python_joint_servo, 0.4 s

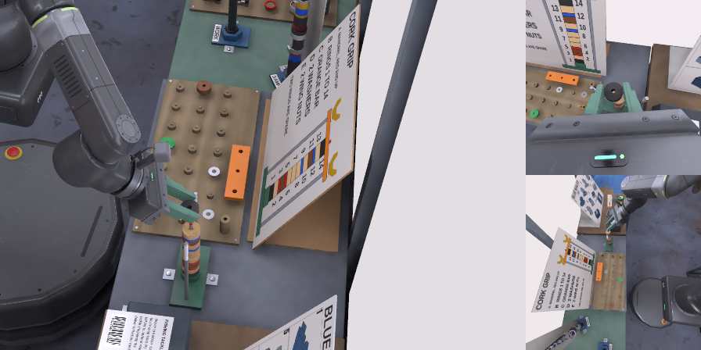R joints 46 46 72 53 55 84, 557 -368 214, 66 25 -71, 35 -94 0, 31. Torso joints 485. Base. Camera 753 -1185 1402, -6 61 -79, 98 18 7
arm.servo_j([0.809, 0.803, 1.255, 0.923, 0.956, 1.462])
arm.gripper.move(0.031)
torso.move(0.485)
base.move(0.000, 0.000, 0.000)

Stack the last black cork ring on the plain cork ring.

arm.servo_j([0.811, 0.816, 1.233, 0.918, 0.957, 1.477])
arm.gripper.move(0.026)
